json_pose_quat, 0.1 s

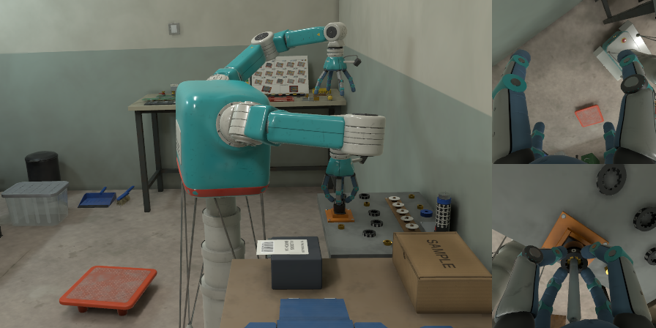R 320 -226 56, -1 0 -100, -43 -90 1, 29, tips 0 -21 123, 21 0 122, 0 22 122, -21 0 122. L 489 275 295, 0 0 -100, 0 -100 0, 126, tips 0 73 123, 73 0 123, 0 -73 123, -73 0 123. Base. Camera -206 -1588 583, 18 95 -28, 98 -19 -4
{"right": {"position": [0.320, -0.226, 0.056], "rotation": [0.002, 0.975, -0.222, -0.003], "gripper": 0.029, "thumb": [0.000, -0.021, 0.123], "index": [0.021, 0.000, 0.122], "middle": [0.000, 0.022, 0.122], "ring": [-0.021, 0.000, 0.122]}, "left": {"position": [0.489, 0.275, 0.295], "rotation": [0.001, 1.000, 0.001, -0.001], "gripper": 0.126, "thumb": [0.000, 0.073, 0.123], "index": [0.073, 0.000, 0.123], "middle": [0.000, -0.073, 0.123], "ring": [-0.073, 0.000, 0.123]}, "base": [0.000, 0.000, 0.000]}

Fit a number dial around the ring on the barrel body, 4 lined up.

{"right": {"position": [0.320, -0.226, 0.053], "rotation": [0.003, 0.975, -0.223, -0.003], "gripper": 0.014, "thumb": [0.000, -0.013, 0.120], "index": [0.010, 0.000, 0.117], "middle": [0.000, 0.010, 0.117], "ring": [-0.009, 0.000, 0.117]}, "left": {"position": [0.489, 0.275, 0.296]}}
